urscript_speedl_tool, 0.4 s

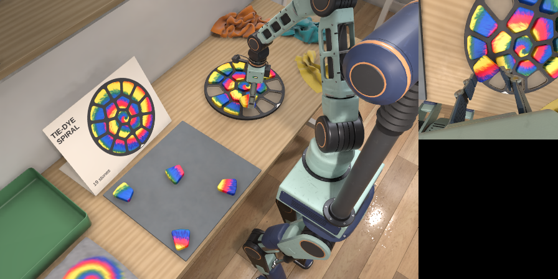R 173 1145 1065, -1 100 -1, 16 1 99, 64. Base. Camera 1224, 0 80 60, 100 0 0

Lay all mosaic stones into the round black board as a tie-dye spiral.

speedl(in_tool([-0.128, 0.197, -0.001, -0.01, -0.01, 0.04]), a=5)
rq_move(141)
set_base([0.000, 0.000, 0.000])
